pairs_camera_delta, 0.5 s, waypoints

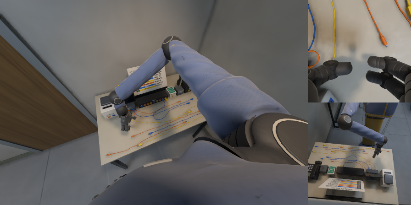R -223 191 902, -2 57 82, -17 81 -56, 25, tips 0 -25 159, 15 23 160, -15 23 160. Base. Camera 938, 0 -61 -79

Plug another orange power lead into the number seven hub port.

position x=+30 y=+69 z=-6 rotation rx=-1.3 ry=-20.1 rz=-24.7 grip=+1 thumb thumb_x=+0 thumb_y=+0 thumb_z=+0 index index_x=+0 index_y=+0 index_z=+0 middle middle_x=+0 middle_y=+0 middle_z=+0 | base forward=+0 left=+0 turn_left=+0.0
